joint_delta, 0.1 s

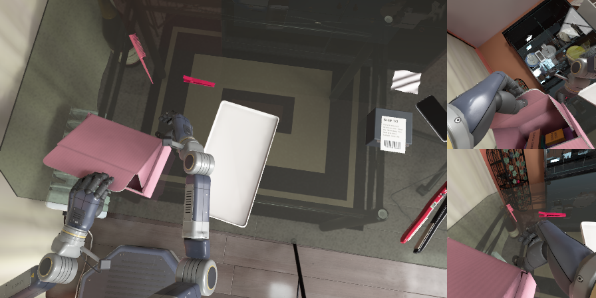R joints 32 34 -41 66 62 -46 14, 639 -127 814, 11 76 -64, 99 -15 0, 34, tips 15 22 125, 21 72 125, 4 71 126, -12 72 121, -27 74 110. L joints -56 -5 -3 120 -69 -48 57, 419 -51 983, 79 -20 -58, -56 15 -82, 0, tips 15 -41 124, 20 -53 125, 5 -53 125, -13 -53 122, -28 -52 109. Torso joints 543. Base. Camera 282 -375 1919, 26 3 -96, 10 -99 -1

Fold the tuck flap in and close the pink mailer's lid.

R500500500500500500500499t500500499i500500500r500500500l500500500 L495466496465355530648500t504465481i500516492m500511495r501505498l501503499 B500500500
